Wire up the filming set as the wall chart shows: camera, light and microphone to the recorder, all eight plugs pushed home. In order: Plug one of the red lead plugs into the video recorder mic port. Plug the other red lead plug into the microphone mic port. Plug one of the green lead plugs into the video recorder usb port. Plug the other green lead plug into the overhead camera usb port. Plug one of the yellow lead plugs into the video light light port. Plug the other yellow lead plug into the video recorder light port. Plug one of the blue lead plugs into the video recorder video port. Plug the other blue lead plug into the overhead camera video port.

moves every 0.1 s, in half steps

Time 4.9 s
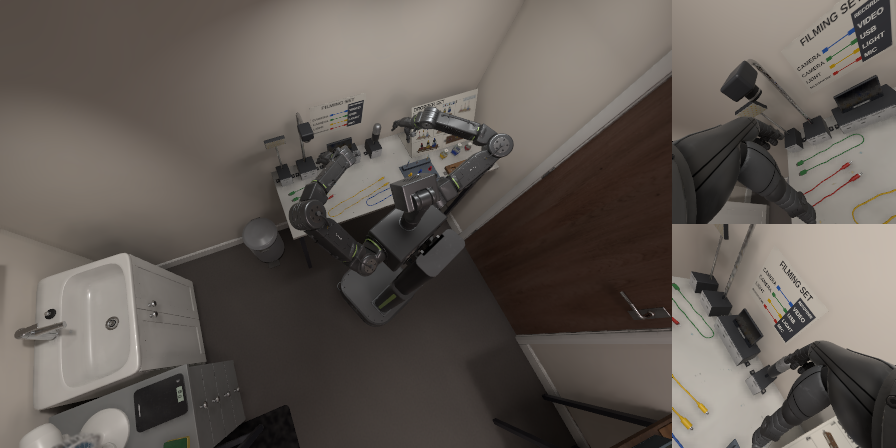C567 R577765481500600500433500575081t513490603i518589604m503590605r489590602l476588586e662727432 L493759431500600500567500426081t513510603i518411604m503410605r489410602l476412586e477703345

R500498497 L500498497
hold
Li501500500r500509501l500502501
Lm501500500r500536496l502520506
Li502500500m502500500r502554473l505545497
Lr502543457l506551473
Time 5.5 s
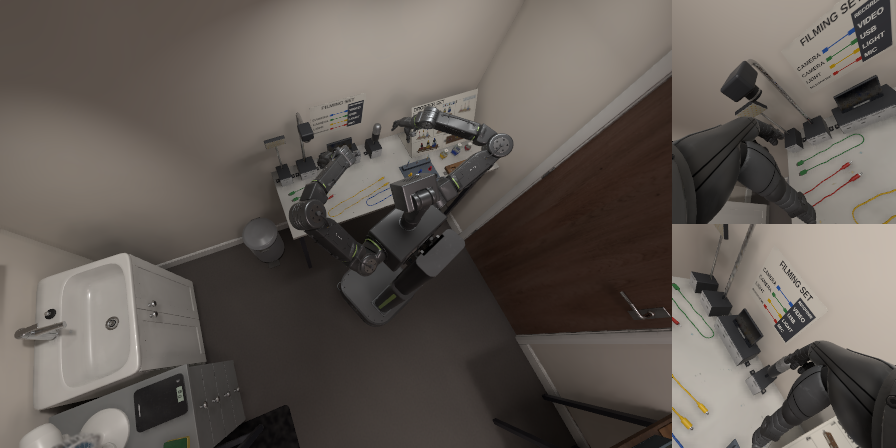C567 R577765481500600500433500575081t513490603i518589604m503590605r489590602l476588586e662727432 L493759431500600500567500426081t513510603i519411604m504410605r490448596l478435591e477703345

Lr502519462l503531461
Lr501503481l501510471
Ll501500489
Lr500500496l501500495
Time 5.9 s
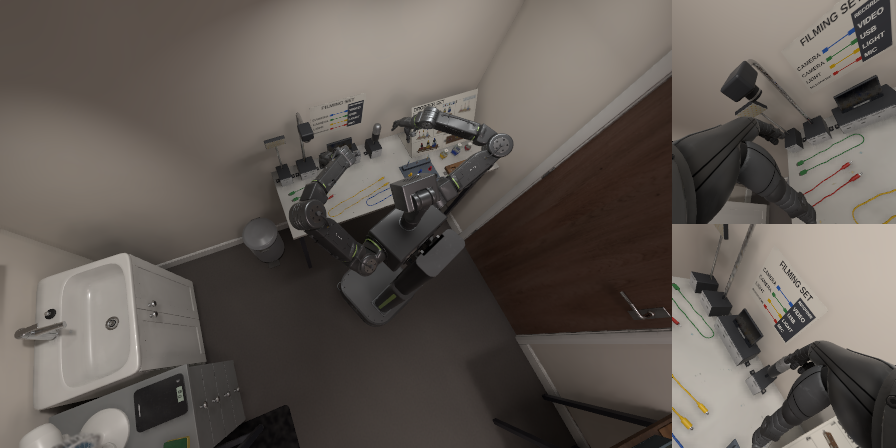C567 R577765481500600500433500575081t513490603i518589604m503590605r489590602l476588586e662727432 L493759431500600500567500426081t513511603i520411604m505410605r492467559l482468554e477703345

R501494496 L501494496
R501482496e500484500 L501482496r500500498l500500498e500484500
R501464496e499466502 L498464496r500500499l500500499e500466500
R500444497e499450502 L498446496e500452500
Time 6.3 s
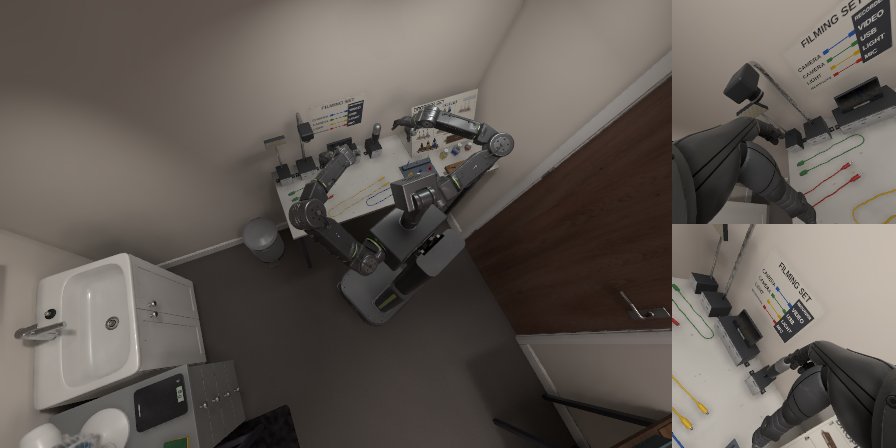C567 R578763481500600500433500575081t513490603i518589604m503590605r489590602l476588586e662725432 L493757431500600500567500426081t513511603i520411604m505410605r492467556l482467551e477701345

R498434496e497444503 L498436496e500446500
R498434496e499444502 L501436496e500444500
R500438497e499444502 L500438497e500444500
R500442497e499444502 L500442497e500446503
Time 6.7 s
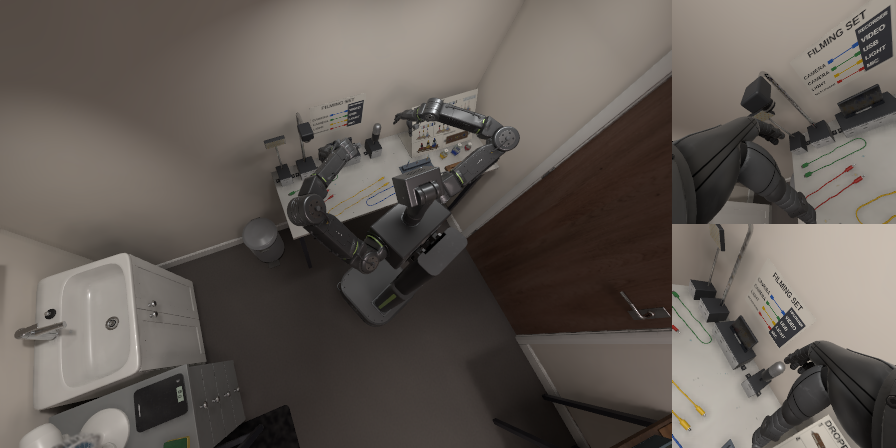C567 R577753481500600500433500575081t513490603i518589604m503590605r489590602l476588586e661716432 L493747431500600500567500426081t513511603i520411604m505410605r492467555l482467550e477692345

R500444497e499446502 L500446497e500446503
R501446496e499446502 L500448497e499446502
R501456496e502448501 L501456496e499446504
R501470496e502460501 L501470496e499460504
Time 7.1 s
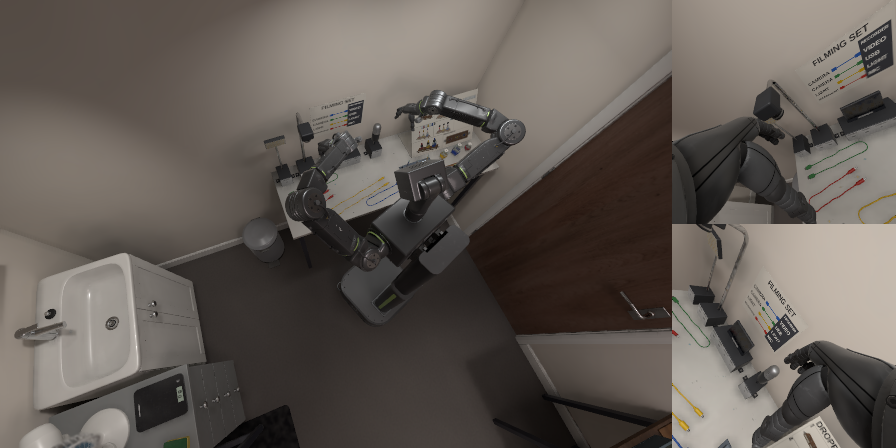C567 R578744481500600500433500575081t513490603i518589604m503590605r489590602l476588586e661707432 L493739431500600500567500426081t513511603i520411604m505410605r492467555l482467550e477683345

hold
hold
hold
hold
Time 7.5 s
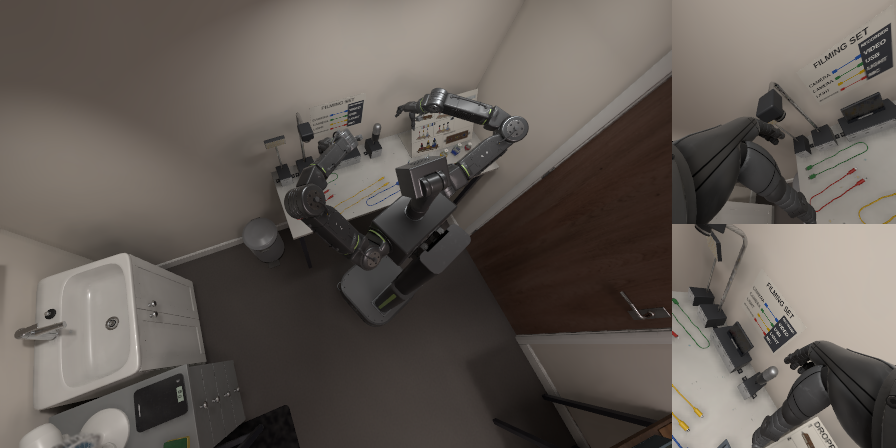C567 R578743481500600500433500575081t513490603i518589604m503590605r489590602l476588586e662704432 L493737431500600500567500426081t513511603i520411604m505410605r492467555l482467550e477680345

L496522502t500496501i500507501m500504500
L493550505501500498500t500490501i500513501m500510500
L490582512503502497500t500489501i500514501m500512500
L487604515t500487500i500511500m500512500e481534537
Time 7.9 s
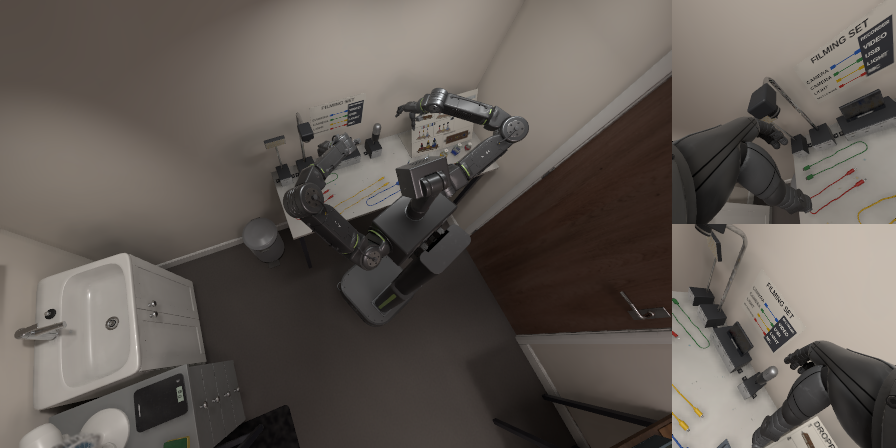C567 R578743481500600500433500575081t513490603i518589604m503590605r489590602l476588586e662704432 L492746433501600500567500425064t513500605i520425606m505421605r492467555l482467550e475682348

L486624519503502497500t500488500i500511500m500512500e481544547
L483638522503502497500t500488500i500511500m500512500e481554555
L483650522504502495500t500487500i500511500m500512500e479566561
L483654522505504497500t500489500i500505500m500510500e478576563
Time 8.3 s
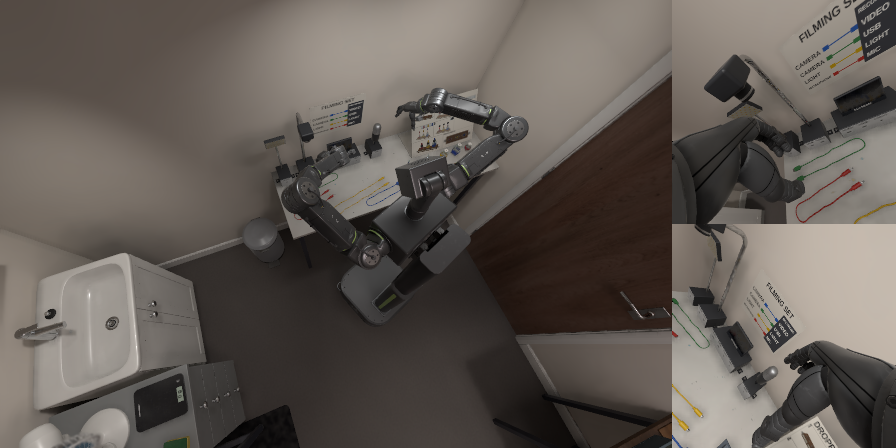C567 R578743481500600500433500575081t513490603i518589604m503590605r489590602l476588586e662704432 L489768437503600501566499425035t513485605i520438606m505436605r492467555l482467550e472690356

L483658522505504497500t500497500i500504500m500505500
L482658524505504497500t500497500m500503500e466616558
L482658524504502495500t500497499i500504499m500502499r500499500e467628551
L482656524505502497500t501489497i499507498m500506498r500499498l500500498e464644538
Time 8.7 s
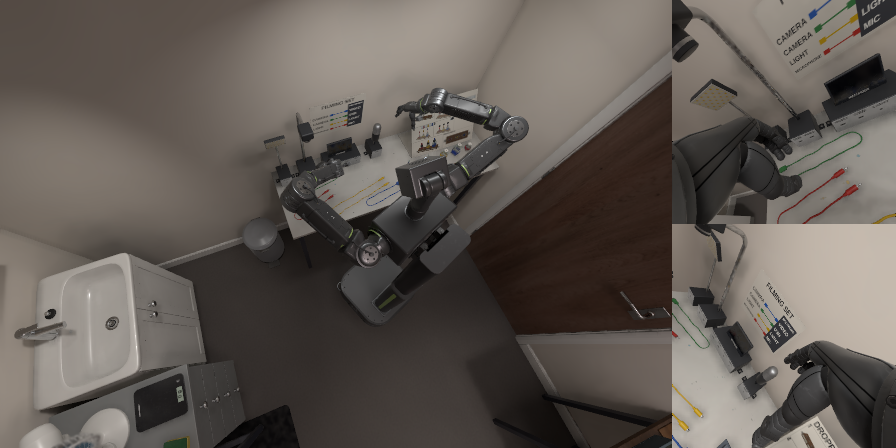C567 R578743481500600500433500575081t513490603i518589604m503590605r489590602l476588586e662704432 L487790441505600503564499423028t513481604i520441605m505440605r492467555l482467550e467707365

L483652522505502497500t500499500i500501500m500501500r500499500l501500500e474640530
L484644521505502497500i500498501m500499501r500500501l500500501e482644524
L486632519l500500501e488634514
L484620518504502498500e500618513
